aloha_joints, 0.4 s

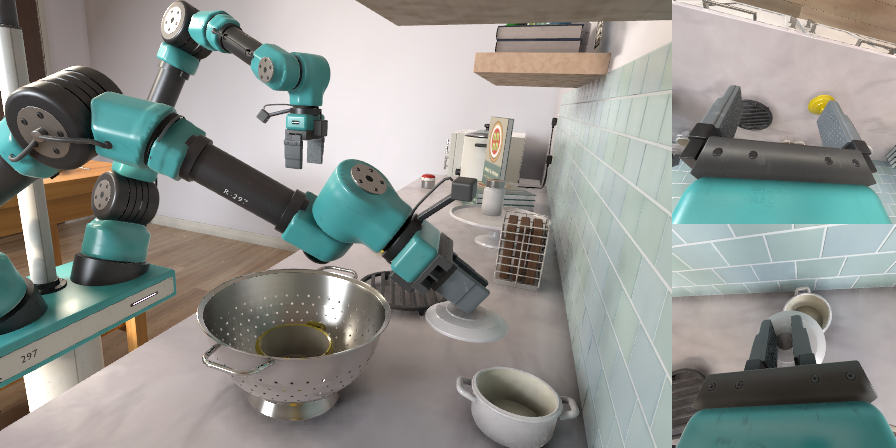R joints -11 56 68 -86 14 -108, 940 -87 152, 83 12 -55, 14 -99 0, 20. L joints -14 12 105 -21 68 23, 520 272 239, 0 0 -100, 0 100 0, 94. Camera 971 -619 377, -37 89 -28, 92 39 5
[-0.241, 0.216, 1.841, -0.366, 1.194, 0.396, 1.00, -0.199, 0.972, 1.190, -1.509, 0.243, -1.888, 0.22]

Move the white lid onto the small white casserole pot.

[-0.241, 0.216, 1.841, -0.366, 1.194, 0.396, 1.00, -0.207, 1.095, 0.934, -1.007, 0.299, -2.402, 0.00]
